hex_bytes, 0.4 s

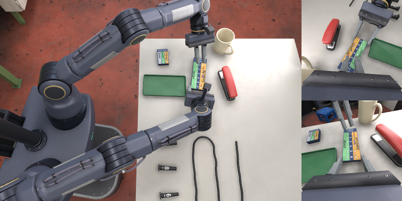R 200 867 376, 12 63 77, 99 0 -16, 60. L 214 822 495, 16 78 -61, -97 0 -26, 16. Camera 885, 0 94 35, 100 0 0

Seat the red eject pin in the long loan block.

8008008018008008008BF8627958FC800800800D9D
